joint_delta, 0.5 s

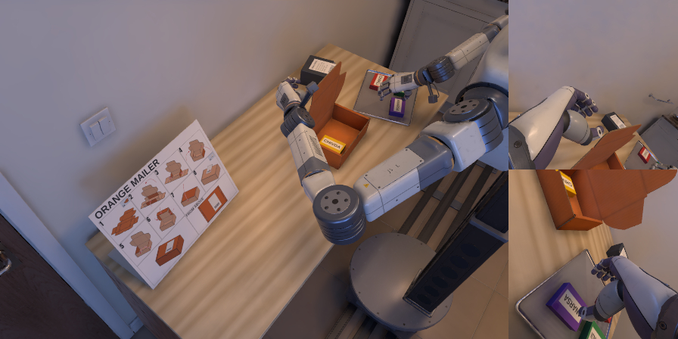R joints 29 72 -80 130 -3 -52 50, 381 -276 75, 20 -31 -93, 84 55 0, 70, tips 15 4 124, 21 89 125, 4 90 125, -13 90 121, -27 90 109. L joints 50 67 -67 111 123 -8 16, 544 146 312, 5 -92 -39, -99 1 -13, 29, tips 15 -25 125, 21 -69 125, 4 -69 125, -13 -70 122, -27 -72 109. Torso joints 845. Base. Camera 52 971 1103, 40 -48 -78, -77 -64 0

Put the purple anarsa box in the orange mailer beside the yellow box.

R443509504515435421612501t500500500i500500500m500500500r500500500l500500499 L500500500500500500500501t500500500i500500500m500501500l500500500 B500500500
